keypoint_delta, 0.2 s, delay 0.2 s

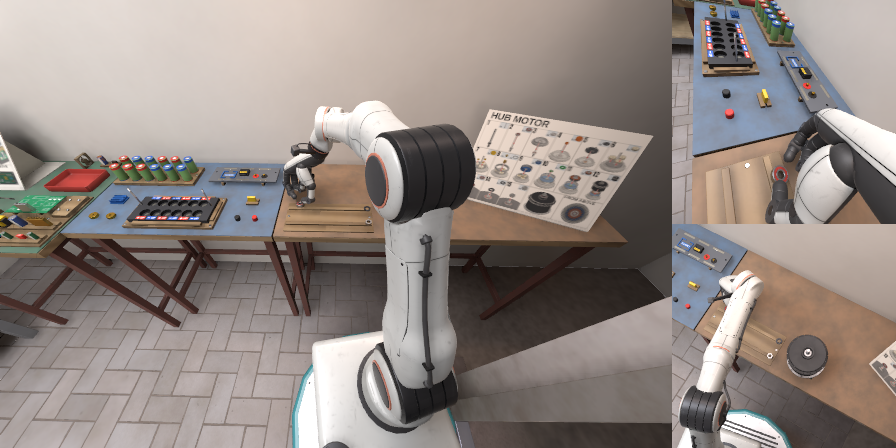R -127 546 584, -1 94 -34, -72 23 66, 18, tips 24 39 155, 25 94 157, 9 62 105, -14 57 94, -30 55 84. Base. Head -9 49. Camera 1415, 0 75 66, 100 0 0

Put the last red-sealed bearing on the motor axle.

R498516499498501503504499498t500501500i500499500m500500500r500500500l500500500 B500500500
